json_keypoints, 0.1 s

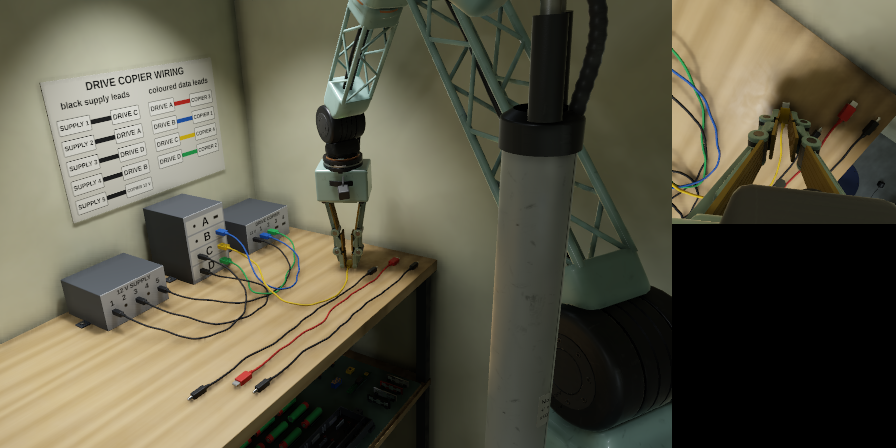R 782 -103 28, 5 -5 -100, -65 -76 0, 16. Base. Camera -292 537 613, 81 -46 -37, -51 -86 -5
{"arm": {"points": [776.0, -97.2, 147.6, 793.8, -89.1, 27.9, 770.5, -116.4, 27.9]}, "base": [0.0, 0.0, 0.000]}

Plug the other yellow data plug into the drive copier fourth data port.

{"arm": {"points": [774.5, -95.2, 160.1, 787.1, -92.8, 40.4, 774.4, -108.4, 40.4]}, "base": [-0.1, 0.0, 0.000]}
